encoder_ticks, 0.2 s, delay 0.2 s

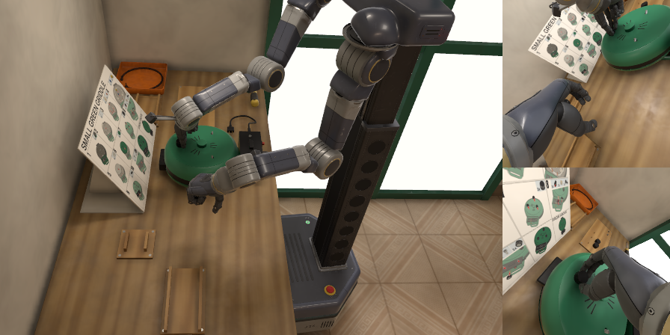R joints -38 46 8 38 -37 -105 121, 504 -38 119, -1 -1 -100, -2 -100 1, 17, tips 12 30 124, 23 65 126, 6 59 124, -10 43 56, -22 42 51. L joints 23 15 5 92 34 -93 -67, 455 279 164, 0 0 -100, -72 70 0, 41, tips 15 -19 125, 24 -74 125, 6 -75 125, -10 -40 66, -21 -39 59. Torso joints 741. Base. Camera 544 1090 1092, -17 -70 -69, -98 17 8
1617,2570,2141,2482,1623,856,3428,17,12,30,124,23,65,126,6,59,124,-10,43,56,-22,42,51,2314,2219,2106,3089,2433,990,1289,41,15,-19,125,24,-74,125,6,-75,125,-10,-40,66,-21,-39,59,741,0,0,2048

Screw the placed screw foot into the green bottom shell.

1619,2575,2141,2479,1624,861,3426,22,12,27,124,24,67,126,6,63,124,-11,42,56,-21,42,51,2314,2220,2106,3089,2432,990,1289,41,15,-19,124,24,-75,125,6,-74,126,-10,-40,66,-21,-39,60,741,0,0,2048
